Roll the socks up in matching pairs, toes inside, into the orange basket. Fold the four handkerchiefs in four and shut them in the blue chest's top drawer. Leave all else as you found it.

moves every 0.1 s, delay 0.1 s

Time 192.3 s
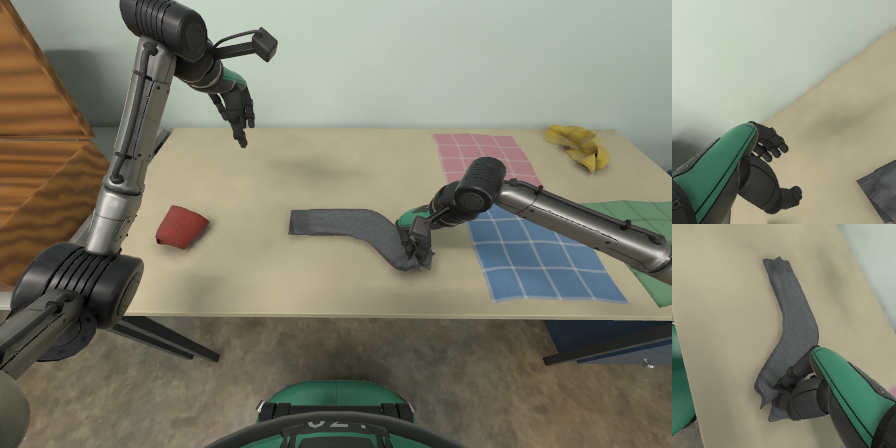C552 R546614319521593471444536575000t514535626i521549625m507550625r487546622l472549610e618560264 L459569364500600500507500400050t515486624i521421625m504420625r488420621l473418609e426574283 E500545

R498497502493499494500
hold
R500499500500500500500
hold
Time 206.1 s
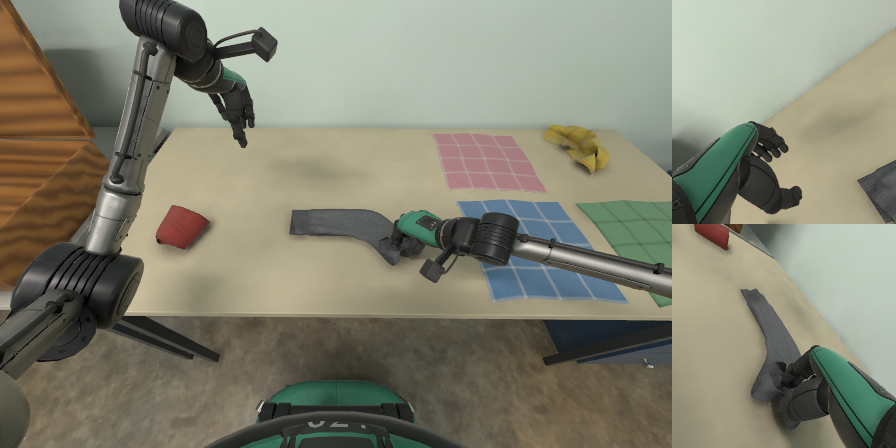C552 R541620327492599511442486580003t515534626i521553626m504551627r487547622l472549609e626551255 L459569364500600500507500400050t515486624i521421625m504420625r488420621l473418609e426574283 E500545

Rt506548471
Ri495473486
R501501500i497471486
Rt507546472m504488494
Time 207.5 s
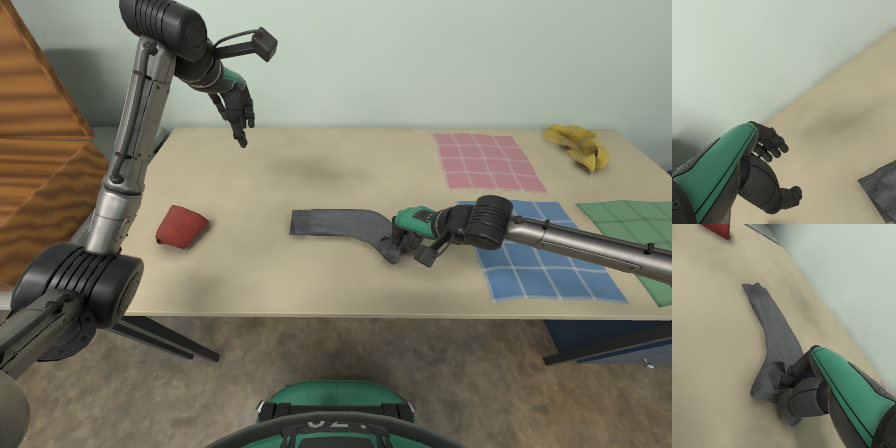C552 R541619327498600502442497581000t515539625i521553627m502550625r487547622l472549609e624551260 L459569363500600500507500400050t515486624i521421625m504420625r488420621l473418609e426574284 E500545

R497491503489500491500
R497492504489500492500
R496493504489500492500
R497493504489500492500
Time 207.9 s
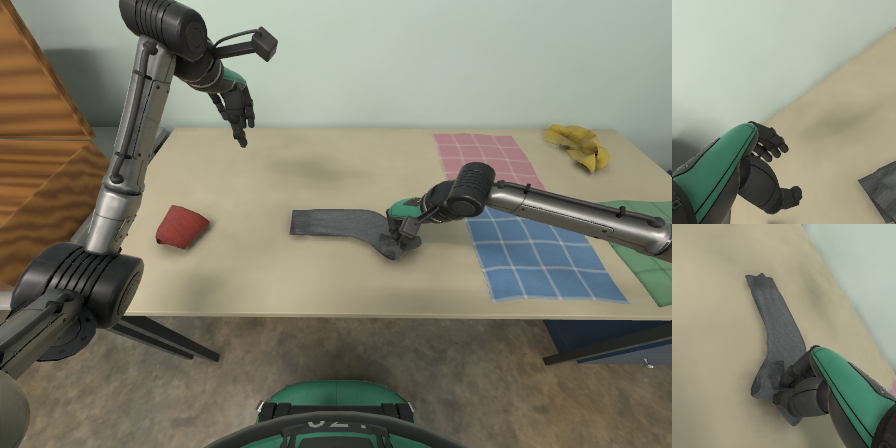C552 R540615328512598484443520580000t515539625i521553627m502550625r487547622l472549609e619551269 L459569363500600500507500400050t515486624i521421625m504420625r488420621l473418609e426574284 E500545

R496493505489500493500
R496494505489500493500
R496494504489500492500t507548471
R497494504490500492500
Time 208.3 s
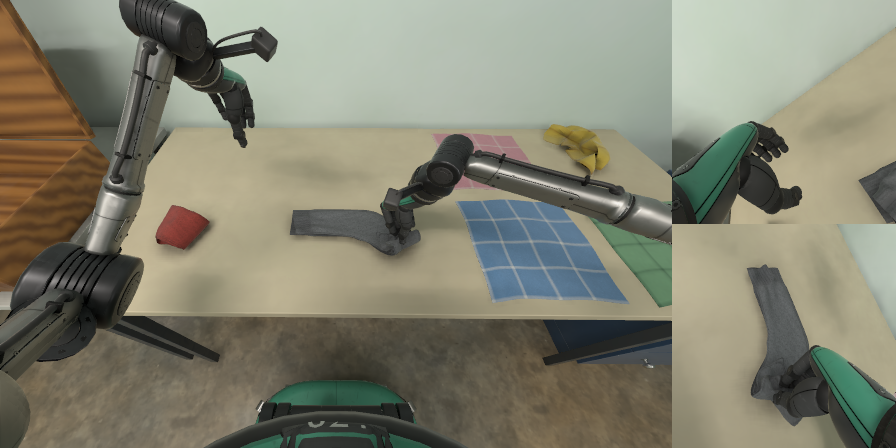C552 R539613329522592468446539575000t515539625i521553627m502549625r487547622l472549609e612551278 L459569363500600500507500400050t515486624i521421625m504420625r488420621l473418609e426574283 E500545

R497494504491500493500
R498496502494500495500
hold
hold
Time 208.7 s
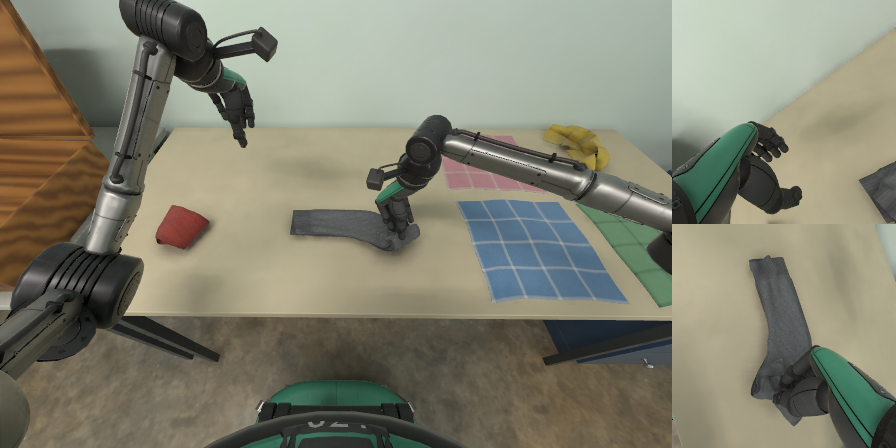C552 R538610330531585457451553569000t515539625i521553627m502549625r487547622l472549609e605551284 L459569363500600500507500400050t515486624i521421625m504420625r488420621l473418609e426574283 E500545

hold
hold
hold
R500500501499500500500
R498499503496499498500
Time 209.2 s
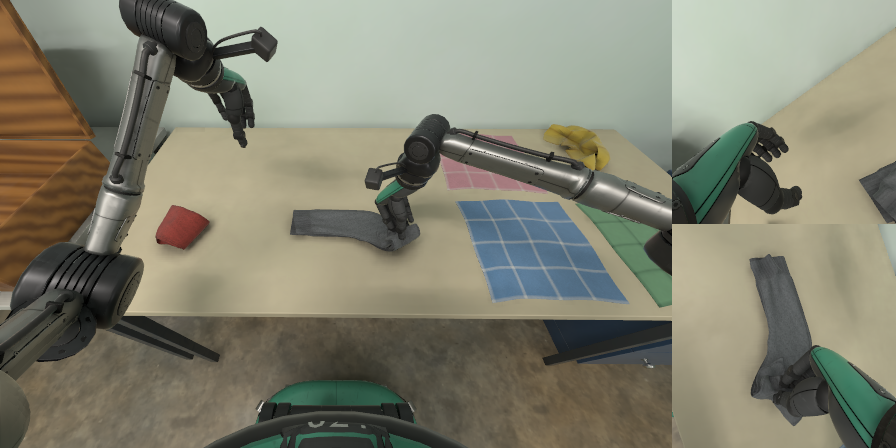C552 R538610330531585457451553569000t515539625i521553627m502549625r487547622l472549609e604551285 L459569363500600500507500400050t515486624i521421625m504420625r488420621l473418609e426574283 E500545

R495498505493498495500
R494497506492497494500e478495516
R494497507492497493500
R494497507492497493500
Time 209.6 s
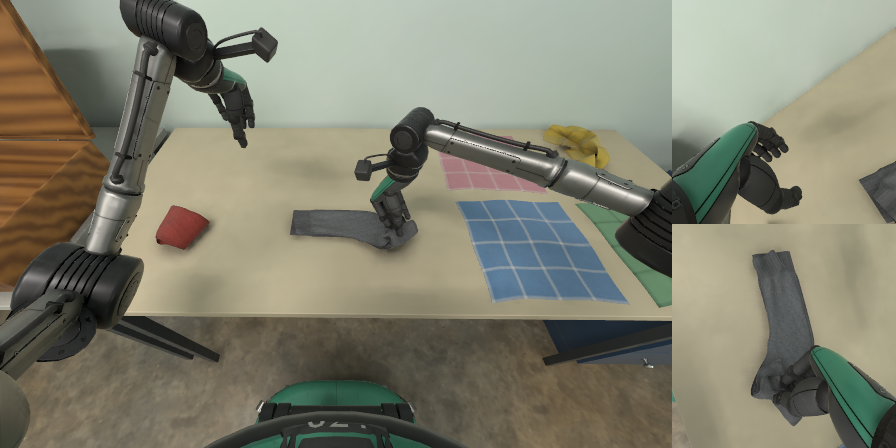C552 R537610332538578450453563562000t515539625i521553627m502549625r487547622l472549609e599550289 L459569364500600500507500400050t515486624i521421625m504420625r488420621l473418609e426574283 E500545

R494499506491498494500
R495498506492498494500
R495498506492497493500
R494500507492496493500
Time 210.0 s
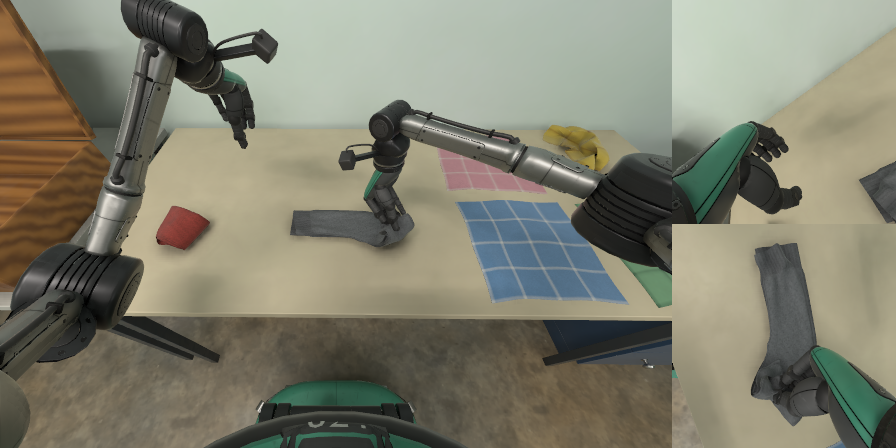C552 R535608335547567443457574552000t515539625i521553627m502549625r487547622l472549609e588549295 L459569364500600500507500400050t515486624i521421625m504420625r488420621l473418609e426574283 E500545

R492503508492496493500
R492504508492496493500
R492504507492496492500
R492504507492496492500
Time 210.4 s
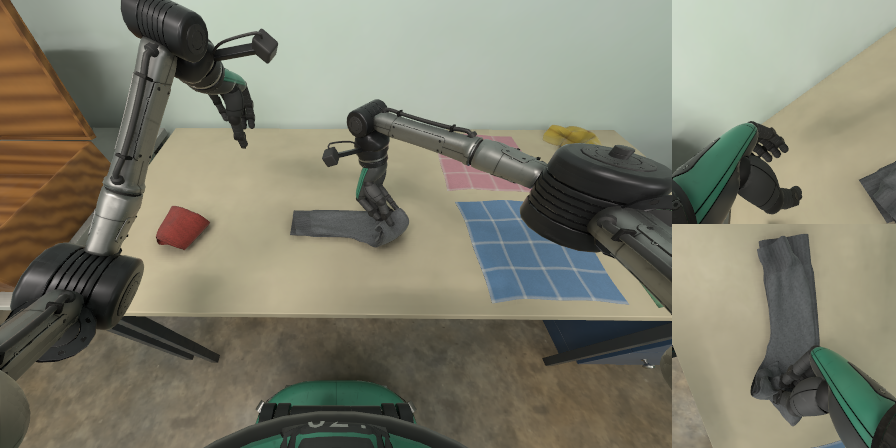C552 R532609338557554438463584540000t515539625i521553627m502549625r487547622l472549609e574549299 L459569364500600500507500400050t515486624i521421625m504420625r488420621l473418609e426574283 E500545

R492505507493496493500
R494507506495497494500
R496509505496498496500
R497510504497498497500
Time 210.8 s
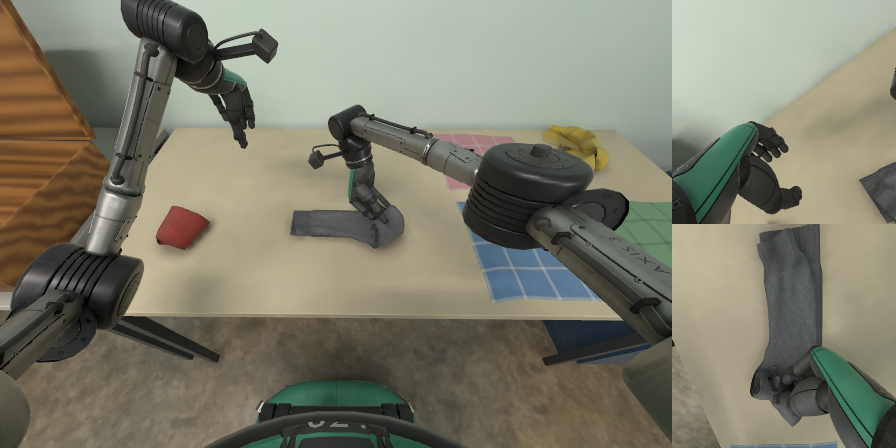C552 R530611341564542436470591529000t515539625i521553627m502549625r487547622l472549609e556550300 L459569364500600500507500400050t515486624i521421625m504420625r488420621l473418609e426574283 E500545

R498509503498498497500
hold
R499501500500499499500
hold
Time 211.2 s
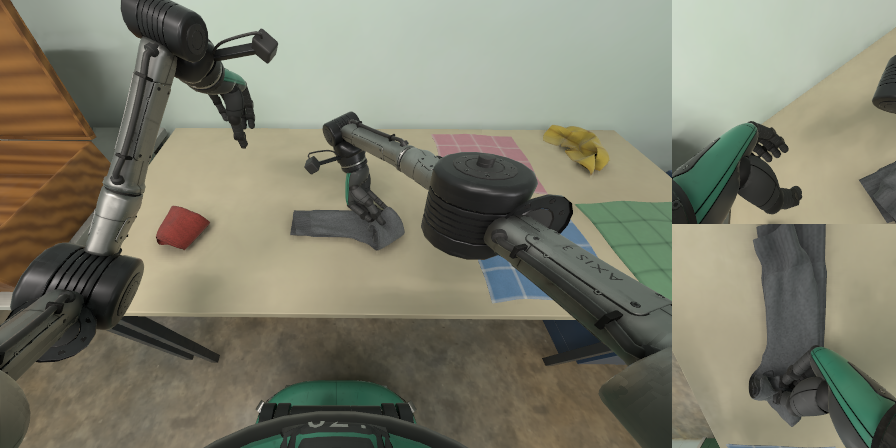C552 R529614342566538436472593526000t515539625i521553627m502549625r487547622l472549609e543551298 L459569364500600500507500400050t515486624i521421625m504420625r488420621l473418609e426574283 E500545

hold
hold
hold
R500499501t506544475i497474487m503491495r500502500l500502500
R500499501501501501500t503523489i499491496m502500498r500508500l499507501
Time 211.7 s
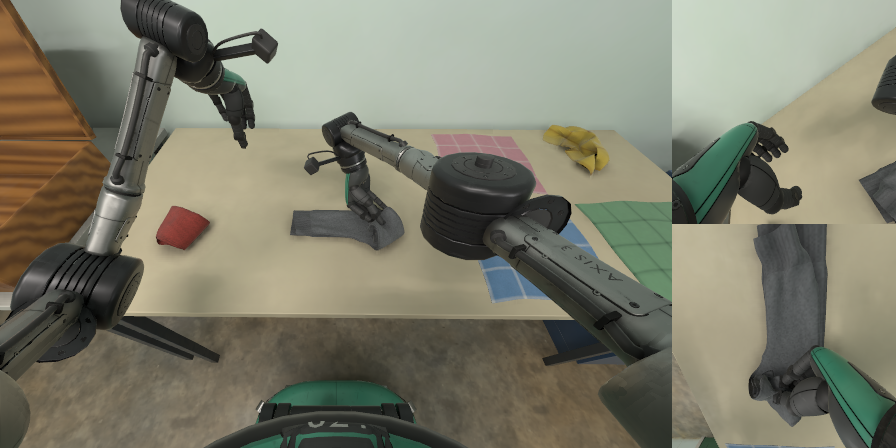C552 R529614342567538436473593526000t515539625i521553627m502549625r487547622l472549609e542551297 L459569364500600500507500400050t515486624i521421625m504420625r488420621l473418609e426574283 E500545

R500499500502501502500t500498498i499506499m501512500r499515500l499517501
R500499500502500503500t499488499i499510498m501516500r500516500l500517500
R500499500502500503500t499485500i499511498m501515501r501511500
R499498500502500502500t500488500i500510499m501508501r501506500l501505499
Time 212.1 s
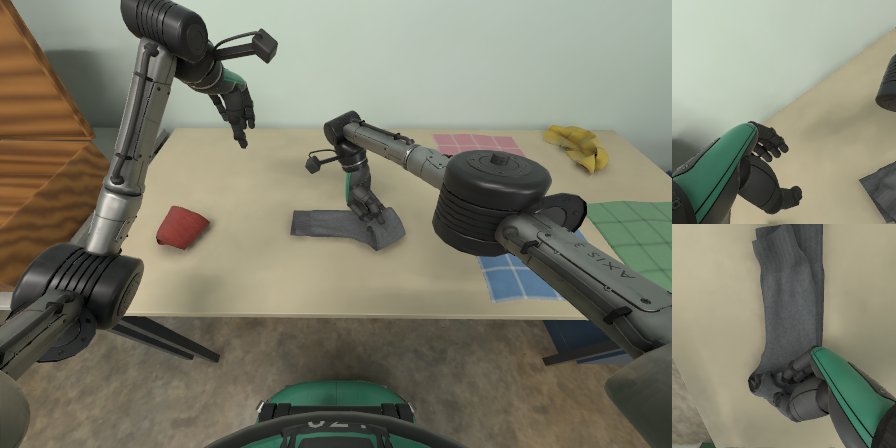C552 R529614342566541437470591528008t515536624i521560626m504560624r487561622l471564610e547551299 L459569364500600500507500400050t515486624i521421625m504420625r488420621l473418609e426574283 E500545

R500498500502501502500t500496500i500504500m500502500
R499498500503501502500t500498500i500502500m500501500r500503500l500503500
R498498503505500505500i500500501
R496498505507500507500l500502500
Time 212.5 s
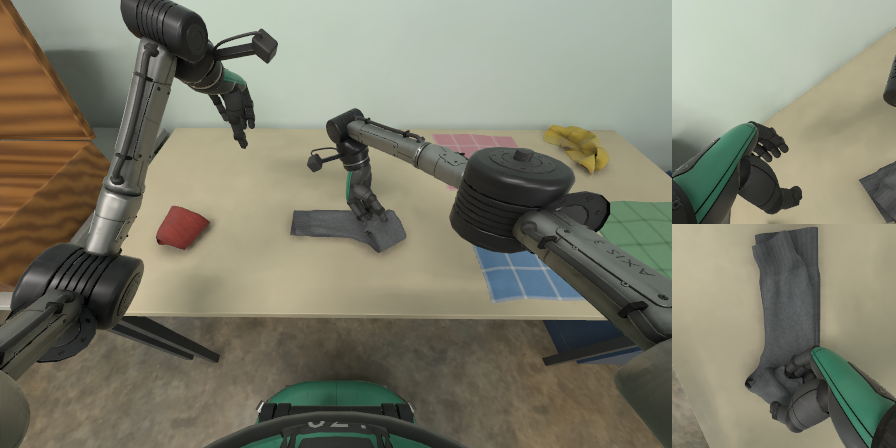C552 R528614342564545438468589532027t515526624i521568625m504568625r488567622l472569609e553550300 L459569364500600500507500400050t515486624i521421625m504420625r488420621l473418609e426574283 E500545

R494498506508500508500
R494498505508500508500
R494497505508500509500
R495497505508500509500t500497500i500503500m500503500r500503500l500503500
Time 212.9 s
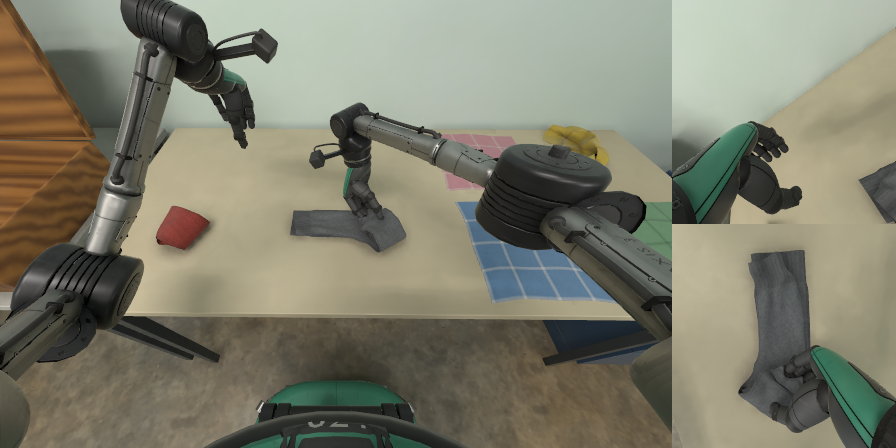C552 R526614344559557443460582540028t515525624i521568626m504568625r488569622l472571609e561550300 L459569364500600500507500400050t515486624i521421625m504420625r488420621l473418609e426574283 E500545

R496495505508501509500t500496500i500504500m500504500r500504500l500504500e522496500
R496491504509501509500
R497489503509500509500
R497489503509500509500
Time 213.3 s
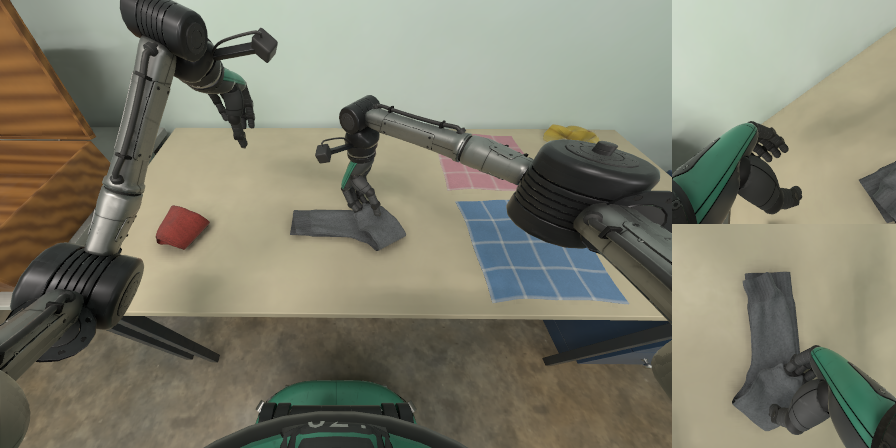C552 R523612347550572452448569550035t515522624i521572626m504572625r488572622l472574609e571548300 L459569364500600500507500400050t515486624i521421625m504420625r488420621l473418609e426574283 E500545

R497490503508500509500
R498490502508500509500t500498500i500502499m500503500r500503500l500503500
R502490499509500510500t500492500i500508499m500508500r500509500l501507500
R506490494510500510500t500491500i500510500m500509500r500510500l501507500
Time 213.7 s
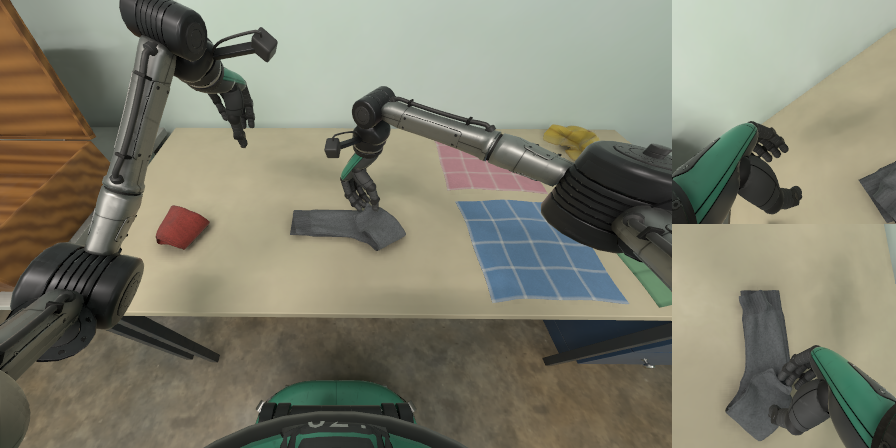C552 R522608349539584462440555558037t515521624i521573625m504573625r488573622l472576609e581548298 L459569364500600500507500400050t515486624i521421625m504420625r488420621l473418609e426574283 E500545

R509490491510501511500t500493500l500506500
R509490491510501511500l500504500
R509490492511500511500
R509490491511500510500
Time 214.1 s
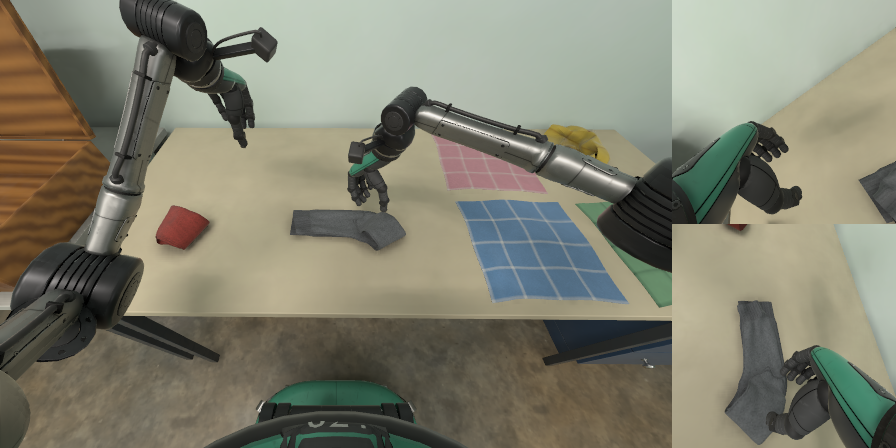C552 R524604347527593473434538565055t515512624i521582625m504582625r488583622l473584609e596549291 L459569364500600500507500400050t515486624i521421625m504420625r488420621l473418609e426574283 E500545

R509490491510500511500
R509491491510500511500
R509491491510500511500
R509492492509500510500
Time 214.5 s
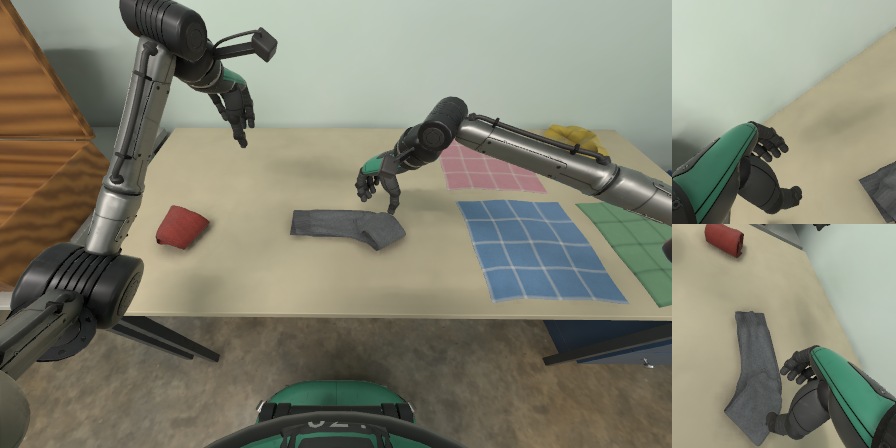C552 R527600343510599491429513569056t515512624i521583625m504582625r488583622l473585609e609550281 L459569364500600500507500400050t515486624i521421625m504420625r488420621l473418609e426574283 E500545

R505494495506500506500
hold
hold
hold
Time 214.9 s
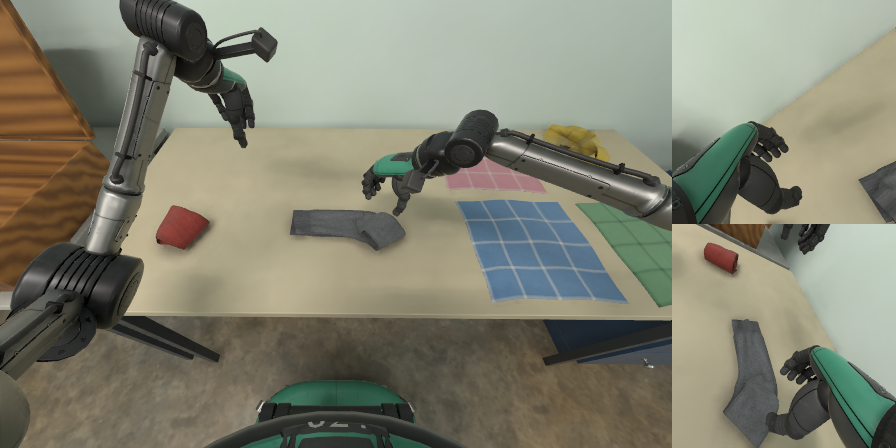C552 R529597341500600500428500570056t515512624i521583625m504582625r488583622l473585609e615550275 L459569364500600500507500400050t515486624i521421625m504420625r488420621l473418609e426574284 E500545

hold
R504506496502503502500t500498500i500502500m500502500r500502500l500502500
R506512493505506504500t500493500i500507500m500507500r500507500l500504500
R507516491506508505500
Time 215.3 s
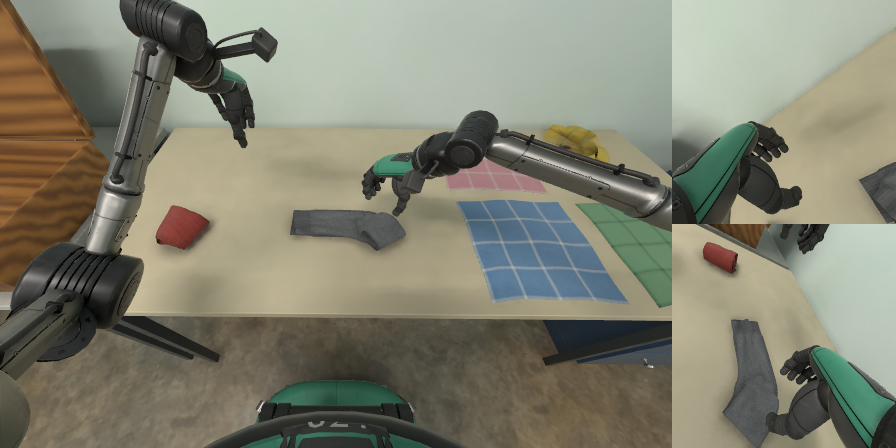C552 R529598341500600500429500570056t515512624i521583625m504582625r488583622l473585609e616550273 L459569364500600500507500400050t515486624i521421625m504420625r488420621l473418609e426574283 E500545

R506515492506508506500l500502499
R506516492506507505500l500502499
R506516492506507505500m500501500
R504519494e504504490
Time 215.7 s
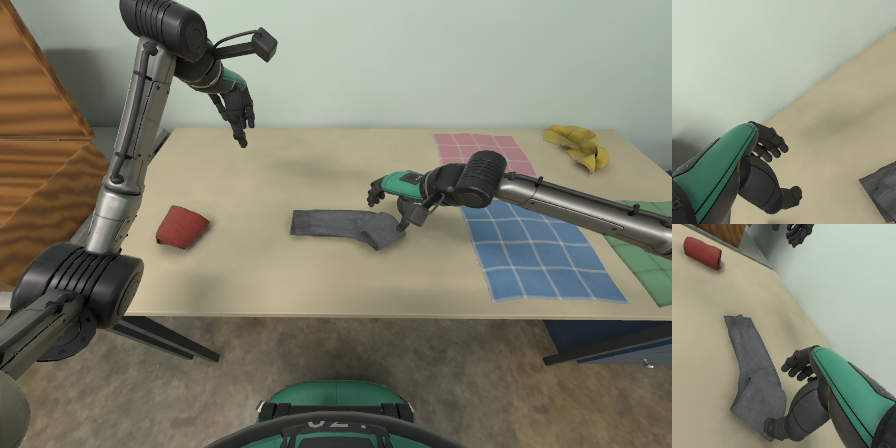C552 R532605338492599510438487578069t515505624i521589625m504589625r487590622l473588610e620553266 L459569364500600500507500400050t515486624i521421625m504420625r488420621l473418609e426574283 E500545

R501522498
R500523500
R500522500
R500514499
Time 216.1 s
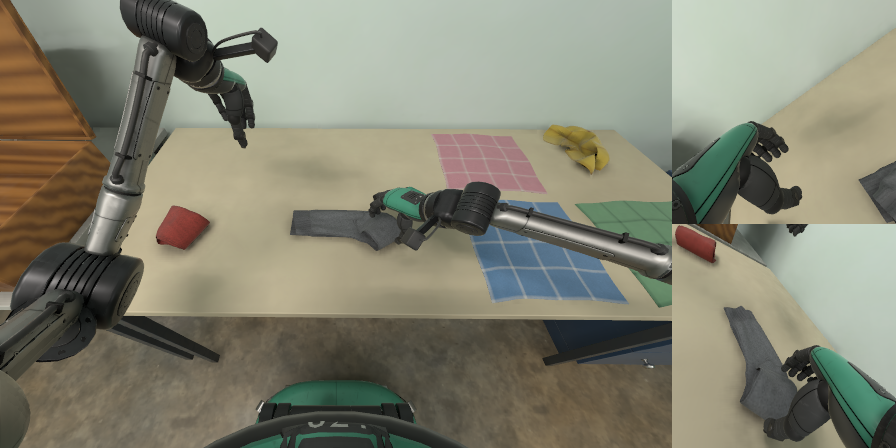C552 R533614337490599514442483580070t515505624i521589625m504589625r487590622l473588610e621555263 L459569364500600500507500400050t515486624i521421625m504420625r488420621l473418609e426574283 E500545

hold
hold
hold
hold
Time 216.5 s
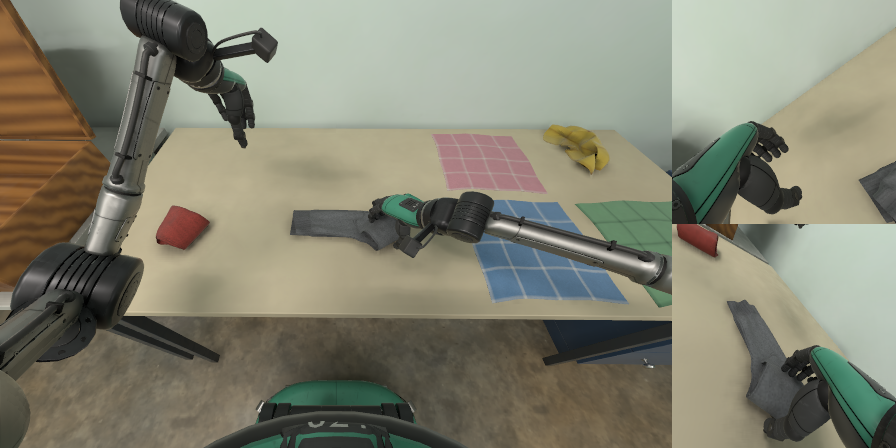C552 R533617337490599514442483580070t515505624i521589625m504589625r487590622l473588610e620557263 L459569364500600500507500400050t515486624i521421625m504420625r488420621l473418609e426574283 E500545

R500501500
R500502501500500499500
R499502501499500499500
R499502500499501499500
R500503500499501499500
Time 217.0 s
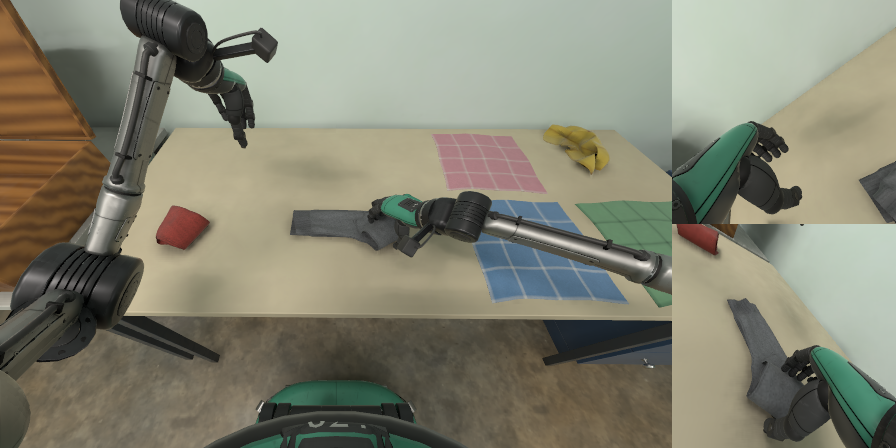C552 R533618337490599513442484580070t515505624i521589625m504589625r487590622l473588610e620557263 L459569364500600500507500400050t515486624i521421625m504420625r488420621l473418609e426574283 E500545

R500503500499500499500
hold
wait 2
R499500501t500504500i500498500m500497500r500498500l499500500
Rt500506500i500492500m500492500r500492500l499498500
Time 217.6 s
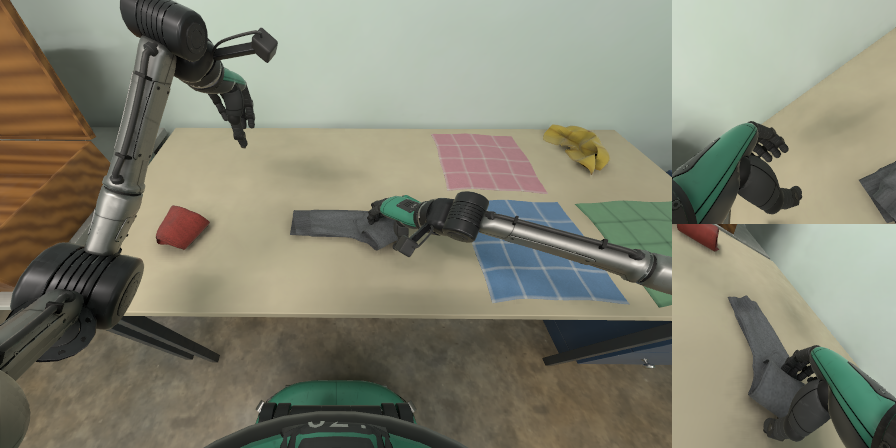C552 R533619337492599512442486580070t515505624i521589625m504589625r487590622l473588610e619558264 L459569364500600500507500400050t515486624i521421625m504420625r488420621l473418609e426574283 E500545

R499499501499500499500t500506500i500489500m500490500r500489500l499499499
R499499501t500505500i500495500m500495500r500495500l499501499
R498500501t500505500i500496500m500496500r500496500l499503498
R499500501t500501500i500499500m500499500r500497500l499502498
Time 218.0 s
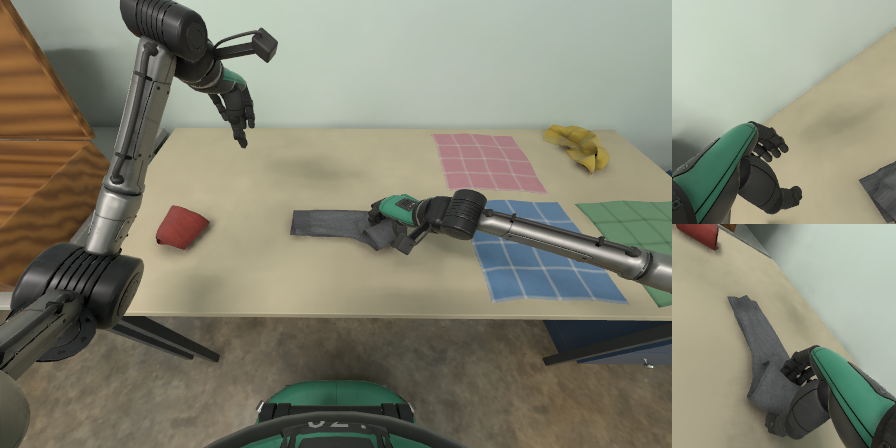C552 R532619338492599511442487580055t515510624i521580625m504581625r487581622l473583611e619558265 L459569364500600500507500400050t515486624i521421625m504420625r488420621l473418609e426574283 E500545

R499500501t501515498i500491499m500495499r500493500l499497498
R499499502499500500500t502530494i500483497m500491498r500494500l500491498
Rt502528493i500484497m500490498r500494500l500491499
R499500501t502521494i500486497m500490499r500493500l500491500
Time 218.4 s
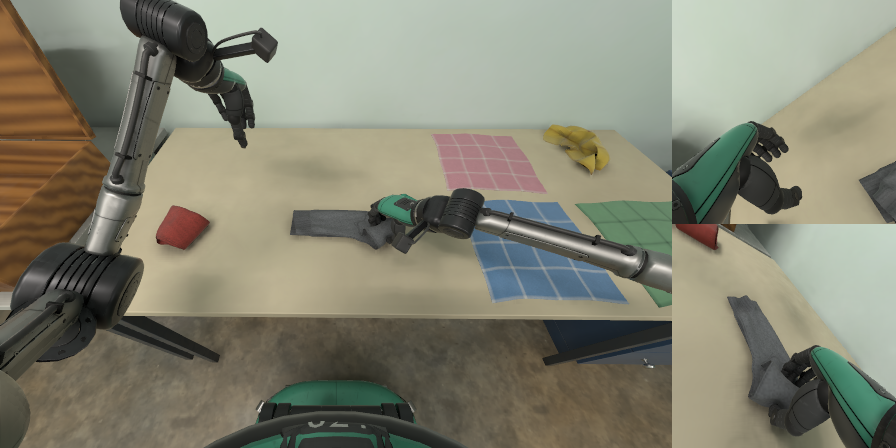C552 R532619338493599510442487580030t516527622i521570624m504575624r487575622l472578609e618558266 L459569364500600500507500400050t515486624i521421625m504420625r488420621l473418609e426574283 E500545

R499500501499500499500t501514496i500488498m500490499r500491500l500491500
R499499502498500498500t500506499i500492499m500494500r500492500l500493500
R499498502497500498500t500502500i499494499m500496500r500493500l500494500
R499499501497500498500t499499501i499495499m500497500r500495500l500495500
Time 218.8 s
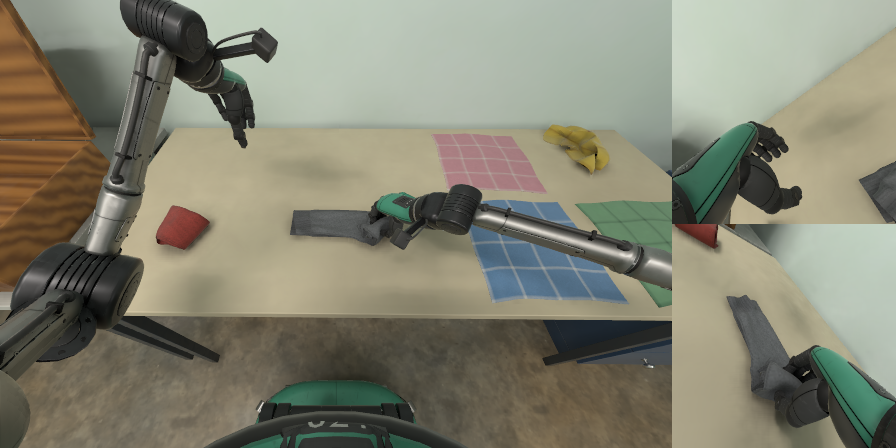C552 R531619339494599509442489581009t517540620i521562624m504565624r487565622l472567609e617558267 L459569364500600500507500400050t515486624i521421625m504420625r488420621l473418609e426574283 E500545

R498499501498500498500t499497501i500497500r500496500l500496500
R498499502498500498500t499497501m500499500r500497499l500497500
R499499502498500499500t499497501i500499500l500498500
R499499501498500499500t499497502m500500501r500498500
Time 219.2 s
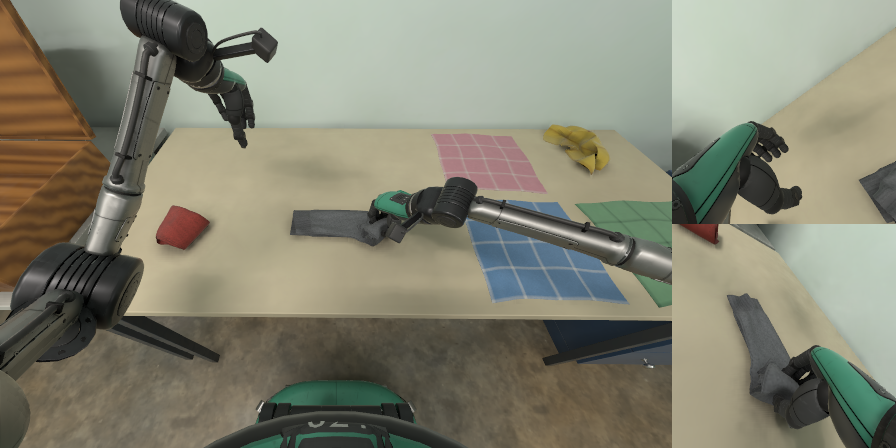C552 R531619339497600505441494581012t516535622i521561624m504563624r487560622l472562609e616558269 L459569364500600500507500400050t515486624i521421625m504420625r488420621l473418609e426574283 E500545

Rt500497501
R500499500499500499500i500500501l500499500
R500499500t500499500m500499500r500499500
Rl500499500
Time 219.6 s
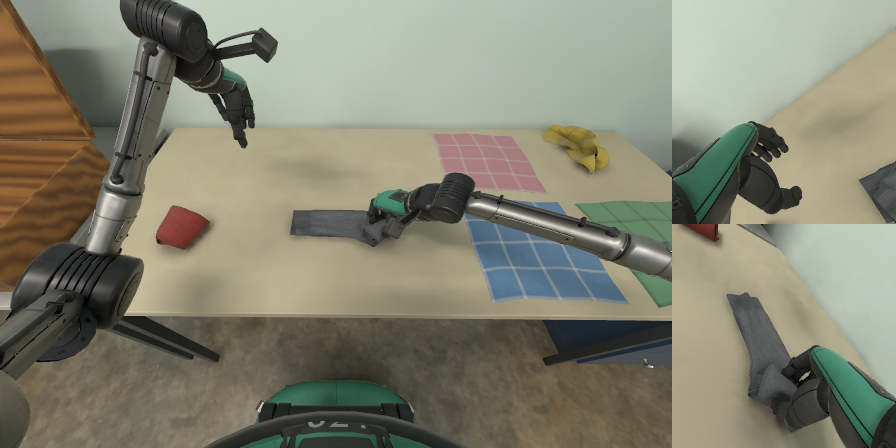C552 R531619340498600503441497581016t516531624i521561625m504563625r487558622l472560609e615558270 L459569364500600500507500400050t515486624i521421625m504420625r488420621l473418609e426574283 E500545

Rr500498500l500499500
hold
R500501500502500501500r500500499
R500502499504500503500t500498501i500503500m500503501r500505500l500505500
R501502499505500504500t500496501i500506500m500505501r500510500l500509500
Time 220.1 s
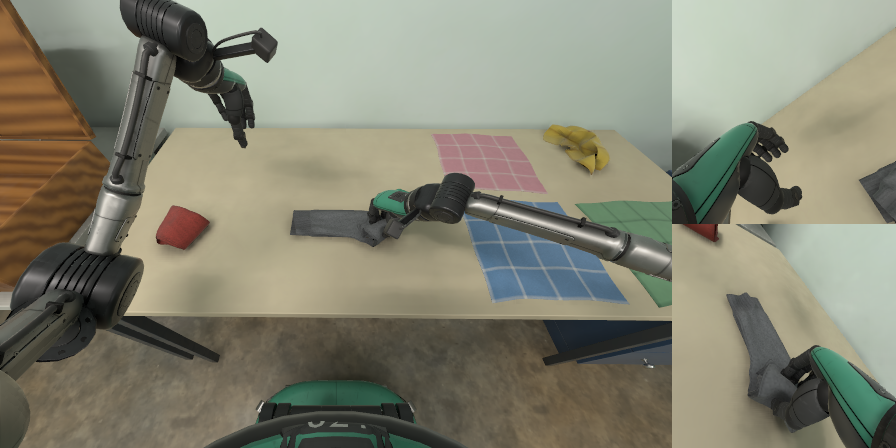C552 R531619340497600504441495581017t515530624i521561625m504562625r487557621l472559609e615558270 L459569364500600500507500400050t515486624i521421625m504420625r488420621l473418609e426574283 E500545

R502503499506500504500t500496500i500506500m500506500r500510500l500509500
R501503499505500504500r500507500l501507500
hold
Rl500502500
